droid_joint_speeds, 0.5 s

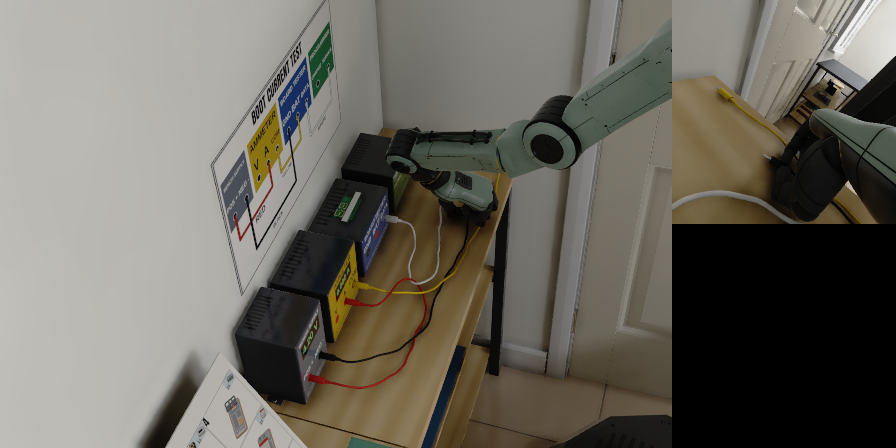R joints 3 31 37 -22 -99 158, 535 -126 -2, 6 -13 -99, -91 -41 0, 0, tips 22 42 128, 25 66 130, 8 53 80, -14 49 71. Torso joints 814. Base. Camera -58 1184 1389, 42 -58 -70, -85 -51 -8

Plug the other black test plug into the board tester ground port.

[0.00, -0.07, 0.21, -0.01, -0.13, -0.05, 1.00, 0.004, 0.030, -0.018, 0.006, -0.026, -0.021, 0.000, 0.002, -0.002, 0.000, 0.003, -0.007, 0.000, 0.000, 0.000, 0.000]
